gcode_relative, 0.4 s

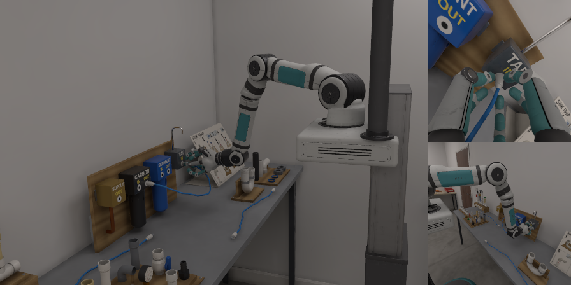R 751 -245 199, 98 -6 -20, -8 -99 -8, 37, tips 0 -27 147, 24 -8 147, 15 21 146, -16 21 147, -29 -10 146. Base. Camera -102 1436 711, 39 -90 -22, -92 -39 -4

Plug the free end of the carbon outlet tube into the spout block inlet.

G91 G1 X-30.0 Y1.8 Z8.9 A0.9 B3.6 C-1.0 S36.7
M100 (little) 1.2 0.9 -0.1
